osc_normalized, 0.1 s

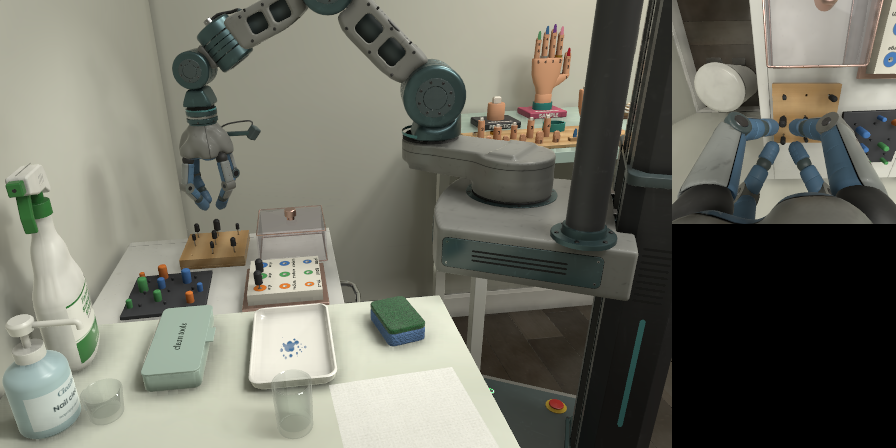R 634 109 106, 0 0 -100, 30 95 0, 26, tips 0 -23 157, 22 0 157, 0 23 157, -22 0 157. Base. Camera -20 951 485, 38 -84 -40, -92 -39 -4

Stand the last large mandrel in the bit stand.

[0.000, 0.000, -0.057, 0.000, 0.000, 0.000, 0.66, 0.000, 0.000, 0.000, 0.000, 0.000, 0.000, 0.000, 0.000, 0.000, 0.000, 0.000, 0.000, 0.000, 0.000, 0.000]
